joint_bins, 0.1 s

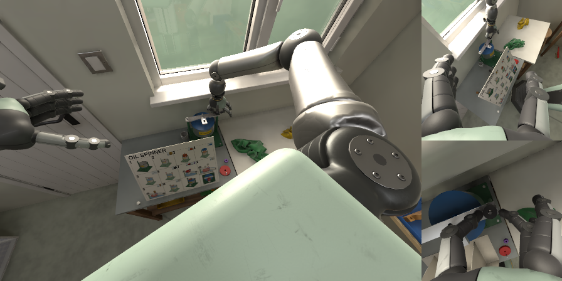R joints 96 47 -123 83 -59 -9 -108, 610 -411 217, 19 -19 -96, -58 -81 5, 28, tips 0 -25 144, 23 78 145, 0 21 146, -23 80 144. L joints 71 60 -38 131 -68 19 173, 457 86 585, 23 -78 -59, -97 -15 -18, 126, tips 0 76 145, 23 -74 147, 0 -74 147, -23 -74 147. Torso joints 844. Base. Camera 114 -39 838, 46 -30 -84, -54 -84 0

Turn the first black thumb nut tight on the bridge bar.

130 134 123 130 140 134 88 58 128 128 128 128 132 126 128 129 128 128 132 126 128 128 128 128 128 128 128 255 128 128 128 128 128 128 128 128 128 128 128 128 128 128 128 128
